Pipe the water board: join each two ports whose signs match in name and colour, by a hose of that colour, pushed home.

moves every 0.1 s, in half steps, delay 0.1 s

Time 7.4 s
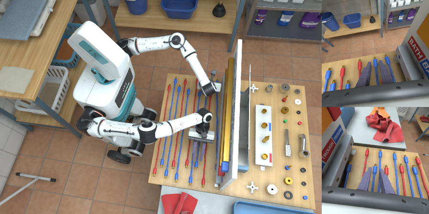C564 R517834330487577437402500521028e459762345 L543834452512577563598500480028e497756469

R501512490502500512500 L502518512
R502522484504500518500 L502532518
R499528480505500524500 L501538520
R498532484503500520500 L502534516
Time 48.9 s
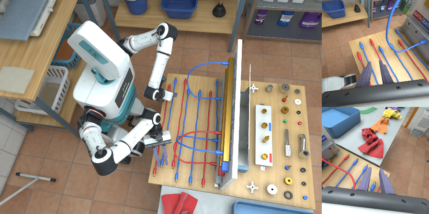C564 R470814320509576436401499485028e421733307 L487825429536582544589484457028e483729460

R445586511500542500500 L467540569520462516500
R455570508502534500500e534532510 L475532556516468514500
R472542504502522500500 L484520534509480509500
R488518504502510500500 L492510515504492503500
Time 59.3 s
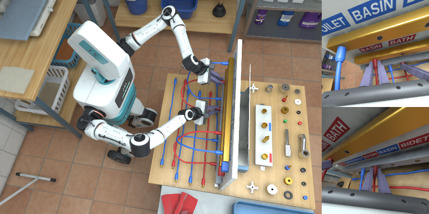C564 R551825401571559538487564424015e452755328 L555798429566575502484517403015e489741499

Re498494500
hold
hold
R496500501500500502513 L496502501500500502513
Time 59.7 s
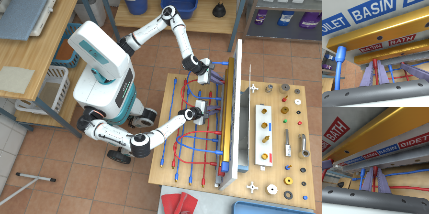C564 R551825401571559538487564425015e452755328 L555798429566575502484517403015e489741499

hold
R496500501500500500500
hold
hold
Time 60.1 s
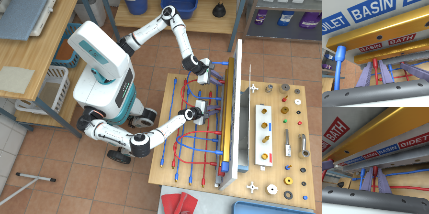C564 R550826401571559538487564425027e452755329 L555798429566575502484517403028e488741499

R498500500
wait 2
L500498500
R496496499 L496494499
R489490495 L490488499
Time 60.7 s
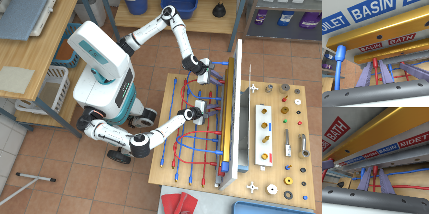C564 R550825401571559538487564425028e452755328 L554798429565576502484517403028e488741500

R479480491 L474472499
R468470488 L460454503
R463464495 L448442505e477466511
R464462499 L442436508
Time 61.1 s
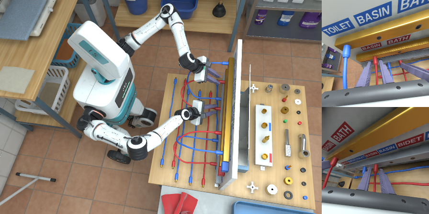C564 R545821399571559538487564425028e449752324 L549792429566575502484517403028e486738501

R457464498501502504500 L437438510498496502500
R449464493503506508500 L433448511495490507500
R431462479506512515500 L427468512488482514500
R415464465509518523500e444444469 L421486512483474520500
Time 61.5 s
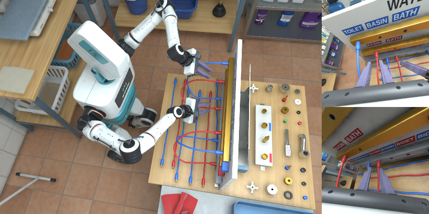C564 R536813398571560537484565426028e443745319 L535778432564577503486515402028e481731504

R403470456509522525500e433446464 L419498515479468525500
R398474449510524527500 L419508517477466527500
R400480443512524529500 L422516518477466527500e487500526
R401484436512524531500 L426524522476464529500e486506532
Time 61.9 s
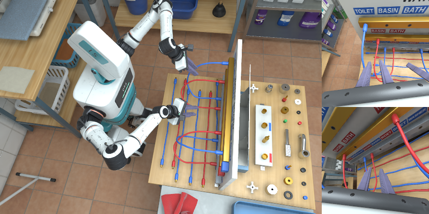C564 R515805389565570531461565435028e429735311 L517777435549587502508498400028e478730507

R404492428510524533500 L430532523476464529500
R409500423510526533500 L437538524476464529500
R420508416512528533500 L447548525474462530500
R430516410512528533500e424534456 L457556526474462532500
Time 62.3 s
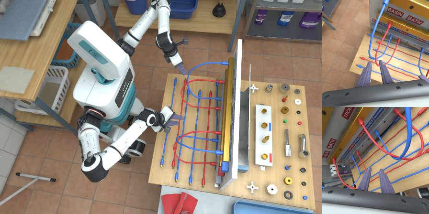C564 R493803373553581526436559451028e410735299 L501784440530595496536485408028e475734516

R443528405512528533500e435538464 L471562524474462532500
R458536399512528533500e448542471 L485568524474462530500
R474542394512528533500 L497574523476462529500
R486548395510526533500 L511578519476462529500
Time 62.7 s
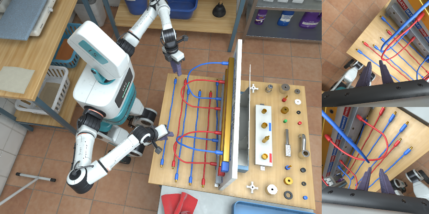C564 R480808353538589526415545472028e395744290 L495798446510598481566479428028e471747530

R498556395510526531500e498540486 L522578515475464527500
R509558396510526529500e511534491 L530578514477466525500
R517556399510524527500 L538578509479468523500
R523556402507524525500 L543576506479470523500
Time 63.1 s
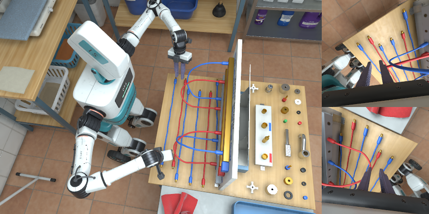C564 R479819330522593528403525494028e393753287 L499815449497593464587485453028e465761539

R526556406507524523500 L547574504479470523500
R527554412507522523500 L547570504481470521500
R523542428504516518500 L538556501484476514500
R518528451504512512500 L528538500489484509500e509502493
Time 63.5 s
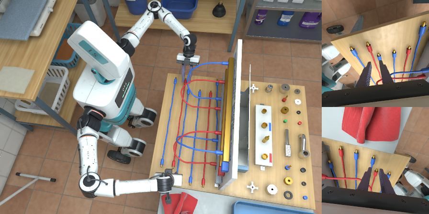C564 R484832309509594533401505512028e404756288 L509832450491585448597496476028e465768541

R511514474 L514518500495492505500
L506504499
hold
hold
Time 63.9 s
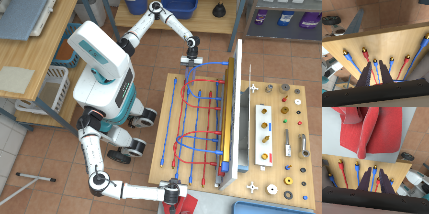C564 R487836302506594534401500517028e410758290 L513837450491582443599500484028e466768540

R500500498
hold
R500500500 L500500498500500500497
R501506508 L496504488
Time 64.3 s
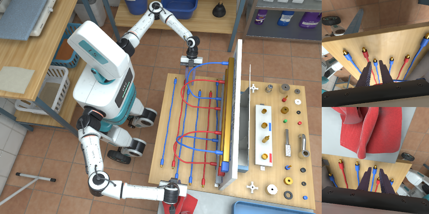C564 R487836302506594534401500517028e410758290 L513837450491582443599500484028e466768540

R504514518 L495508478
R506524528 L496514466
R506530531 L495520460502502502500
R505532522 L494524471
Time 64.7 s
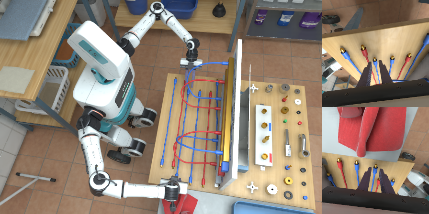C564 R488839306506594534401500517028e411759290 L512839446491582443599500484025e468768538

R502528512 L496524484
R499518506e502514498 L497518494
R500510502498500500500e504510499 L500512498
hold
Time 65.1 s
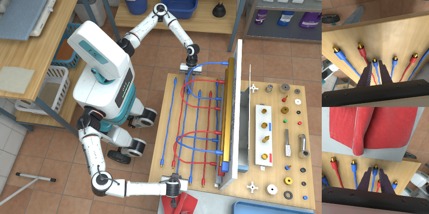C564 R488844309506594534401500517028e412762290 L511844441490582444599501483025e472768535

R500500500500500500500
hold
R500500500500500500472 L500500500500500500475
hold
L500500500
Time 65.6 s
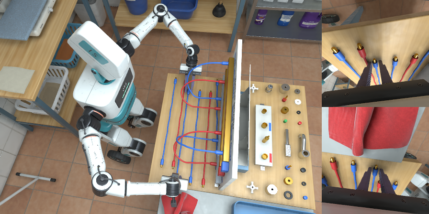C564 R488845309506594533401500517028e412762290 L511845441490582444599501483025e472769535

hold
hold
hold
hold
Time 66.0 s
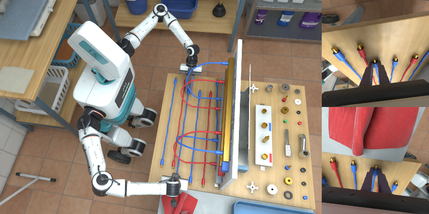C564 R488845309505594533401500517016e412762290 L511845441490582444599501483016e472769535

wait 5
R500492500 L500492500
R498482500 L498482500
R484474504 L484474504
R465470509 L465470511
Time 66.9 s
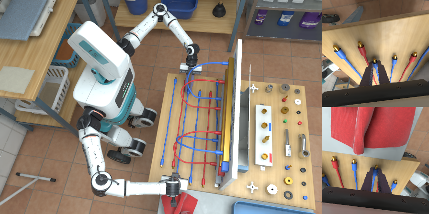C564 R488843309505594533401500517016e412761290 L510842441490582444599501483016e472768535

R440476516 L438478518
R418486523 L414488523
R409492526 L402492525
R409498526 L406496524
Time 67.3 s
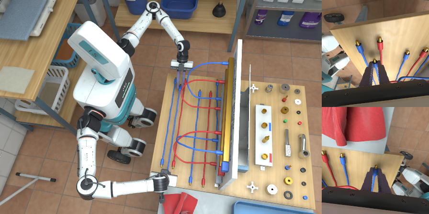C564 R473838314506594533402501517016e398760286 L495838445490582444599500483016e461770543

R424508520 L424508520
R446518515 L444518515
R471528508 L469528508500500502500
R488532502500498502512 L490532503500500500512
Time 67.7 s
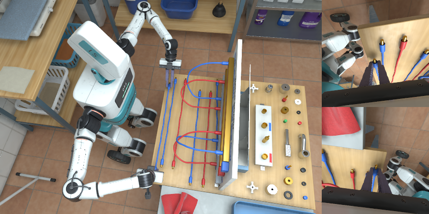C564 R458841318506594533401500517016e382765284 L480840449490582444599500483016e446775550

R498524500 L498524500500500500500
R500512500 L500512500
R502504500496500501500 L500504500506500499500
R502502500490502501500 L500502500514500498500
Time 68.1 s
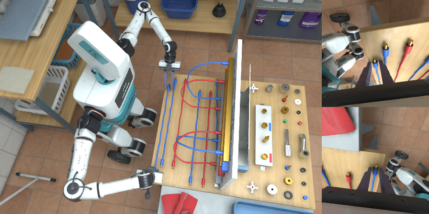C564 R458845318505594533401499516028e382767284 L479845450491583444599500484028e446776550

R500502500478500503500 L500504498530500496500
R498502500466500504500e512492498 L500506500543500492500e593462458
R500502500459500507500e547474504 L502504500549500492500
R500502500457500510500 L502502502553500491500
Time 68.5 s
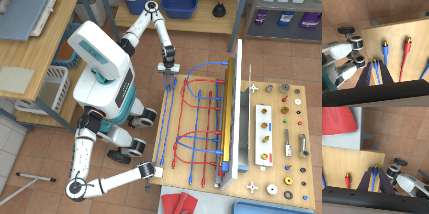C564 R458846318503599513401500517028e385765284 L479845450494594467599500483028e458771544

R502498498455500508500 L500504502555500491500
R500498498457500508500 L502500502555500491500
R500498498457500508500e584480525 L500498500555500491500e591444345
R500498500457500508500 L500496500555500491500
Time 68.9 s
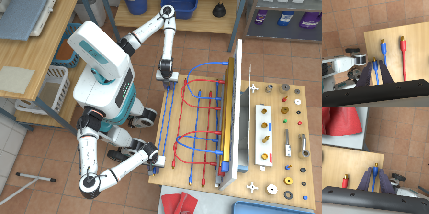C564 R458845318496598479401499517028e401757287 L480846450501600509599501484028e484758519

R500496502457500508500 L500494500553500491500
R500494502457500508500 L498494500553500491500
R500494502461500507500 L498494500550502494500
R500496500468500504500 L498494498542502495500
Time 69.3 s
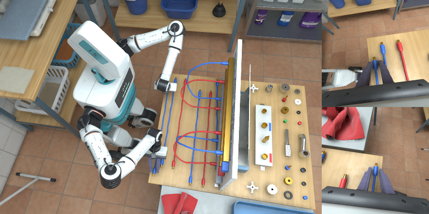C564 R458844318491585448401499517028e423754297 L479844450508587549599500484028e496752484

R500496502480500503500 L500496498526500495500
R498498500490500501500 L500496498514500496500
R498498500496500501500 L500498500
R500500500
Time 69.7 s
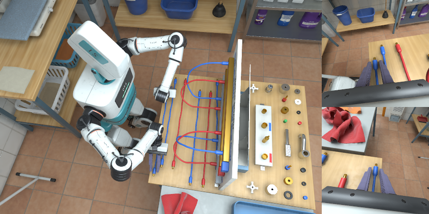C564 R458844318489576436401500517028e433754304 L479843450511576564599500484028e496754467

hold
hold
L500502500
R498502500 L500504500
R498504498 L498504500500502502500
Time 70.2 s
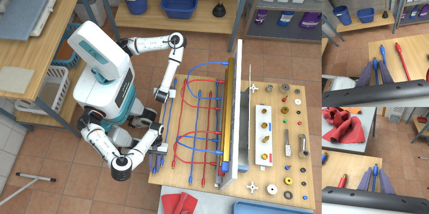C564 R458844318489576436401500517028e433754304 L479844450511576564599500484028e496754467

R500506498 L498504498e500496498
Le500496498
hold
R500500500500500502472 L500500500498500500472
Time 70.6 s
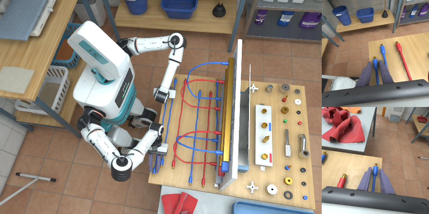C564 R458844318489576437401500517028e433755304 L479844450511576564598501483028e496754466

hold
hold
hold
hold
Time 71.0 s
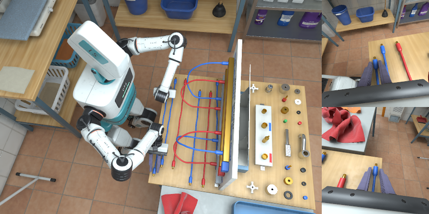C564 R458844318488576437401499517028e433755304 L479844450510577563598501483017e496754467

hold
hold
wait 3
R500490500 L500490500
R500476500 L500478500
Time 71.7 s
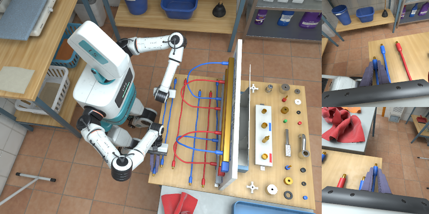C564 R458844318488576437401499517015e433755304 L479844450510577563598501483016e496754467

R500452500500498498500 L502454500502500500500
R502434498502496498500 L504430497504502499500
R507428491503490496500 L509414489502512500500e474430503
R516432484507482491500 L515410476496522501500e462412501
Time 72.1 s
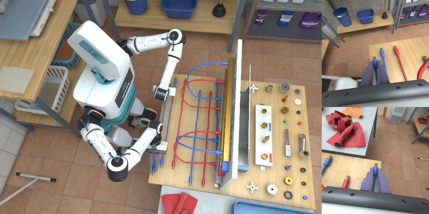C564 R458835318490577437401500515015e429749303 L480834449511576564598501482016e495748469

R528448482512470484500 L523412457490536501500e452410504
R540462483516460480500 L531418442486548502500e457428510
R547472488517456478500 L537424427486550500500e471456510
R552480497519456475500 L544430418488550500500e470460500
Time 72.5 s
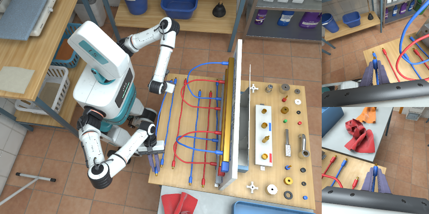C564 R464823314512582444401511494015e412745294 L485815440526581553590499456016e485729470

R553486505519454475500 L551434413494550497500e466460486
R554488511517454476500 L552436406495548495500e477474481
R554490515517458476500 L554440406497546494500e487488476
R553492517517458476500 L557444408501544494500e490494473
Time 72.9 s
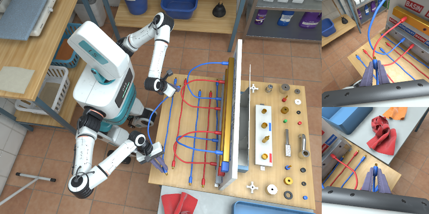C564 R476819315544583466412531463015e391754287 L495800421544583534567494426016e480722468

R551494518517458476500 L558444408503542494500e492498469
R549494520517458478500 L558444408503542494500e494500469
R549494522517458478500 L561444411505544491500e494502471
R549494520517458478500 L563444415505544491500e494504471
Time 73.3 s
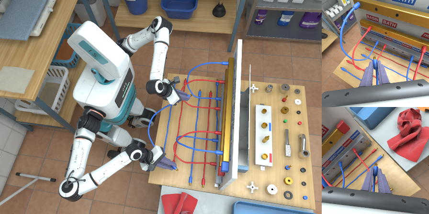C564 R487817319565576495435551444015e379763285 L508787400556580519540494408016e478721461

R549492520517458478500 L563444415505542493500
R549492518517458478500 L564448419505542493500
R548492516515462478500 L561456427505542493500
R546494516511466478500e534518496 L556464436503540494500
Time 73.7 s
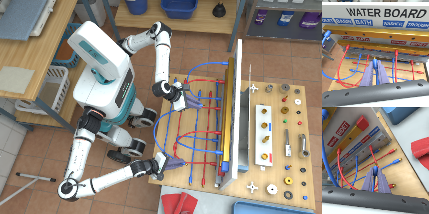C564 R498816323573563527465568436015e377767284 L522774381564577503508497400016e477723454

R549502522510472483500 L546476452501530496500e513518490
R554512529507482489500 L532490470501520496500e513518492
R561518532503490494500 L524502485500510498500
R561524534 L515506494
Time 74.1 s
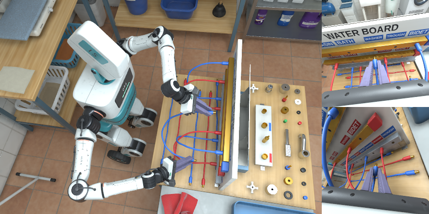C564 R510817327573551546487576436015e387770284 L532769370566575490485500401016e479727451

R559526535e568514509 L512510498
R561526534e568516513 L512512498
R557526533e561520516 L512510498e502504498
R550522528 L512510498e502506498
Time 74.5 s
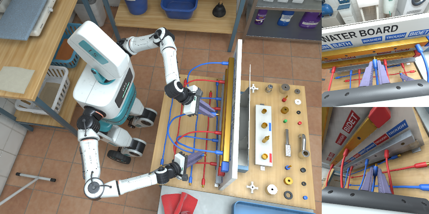C564 R523822335572550548489577437015e403773286 L535771369566575489484500401016e480729451

R535516520 L506506499
R519506510 L502504500
R506502503 L500500500
hold
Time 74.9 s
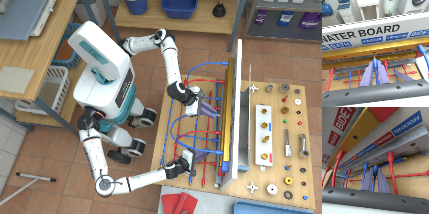C564 R532826340572550548489577437015e412775289 L537772369566575489484500401016e480730450

hold
hold
R506498499 L508498497500500502500
R514498496 L516498496
R518498498 L518500496501500504500
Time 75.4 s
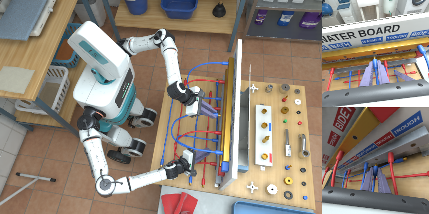C564 R532826339573550548489577437015e412776289 L538772369565575489484500401016e480730450

R516498498500500498500 L518498498501500504500
R510498497 L510498499
hold
hold
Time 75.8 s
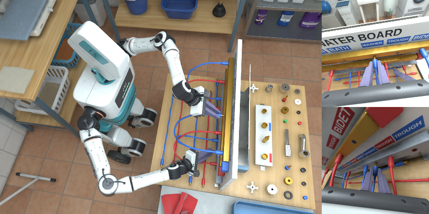C564 R536825339573549548490577436015e415777290 L541772368563577489484500401016e480731447

hold
R500500502 L502498500
R502500502 L504498499
R506500499 L506498499
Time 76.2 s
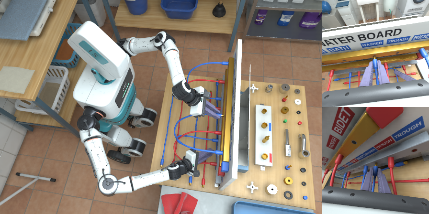C564 R536825339573549548490577436015e415777290 L541772368563577489484500401016e480731447

R512500496 L512500500
R516500496500502500500e509512505 L516500500
R517498494500504498500 L520498501500500498500
R517498494 L518498502499500496500
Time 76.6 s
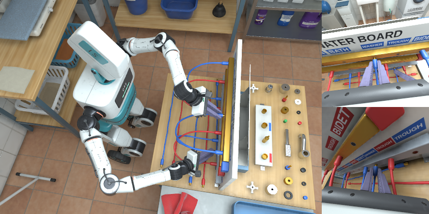C564 R537825338573550548489576436015e416778291 L543771368563577489483500401016e481732447

hold
hold
hold
hold
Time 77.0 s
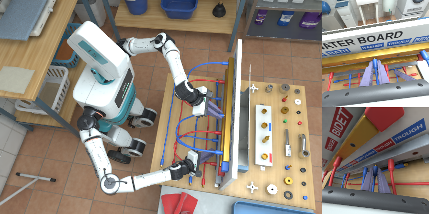C564 R538825338573550547489577437015e417779291 L543772368563577489483500401016e481733446

L512498502
L512498502497498496500
L519498504490498497500
L527498505478498499500
L533498506469498498500
